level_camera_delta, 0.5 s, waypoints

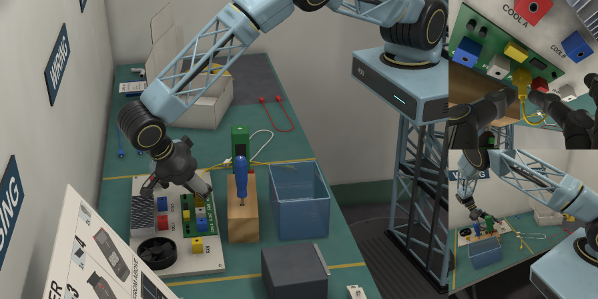R -109 821 1267, 34 85 40, -68 -7 73, 17, tips 0 -23 174, 30 95 176, 0 17 177, -30 95 176. Base. Camera 893, -2 49 87, 100 5 0

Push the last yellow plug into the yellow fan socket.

R495459501500500500504t500500500i500529481m500503501r500529481 B500500500
